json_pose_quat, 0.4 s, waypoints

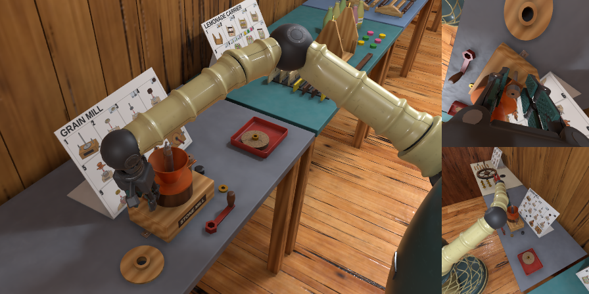R 816 1 145, 4 -30 -95, 99 12 0, 35. Base. Camera 398 615 903, 25 -73 -63, -95 -33 0
{"arm": {"position": [0.816, 0.001, 0.145], "rotation": [0.116, 0.654, 0.740, -0.103], "gripper": 0.035}, "base": [0.000, 0.000, 0.000]}

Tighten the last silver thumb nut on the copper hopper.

{"arm": {"position": [0.817, 0.000, 0.144], "rotation": [0.114, 0.660, 0.735, -0.106], "gripper": 0.000}}
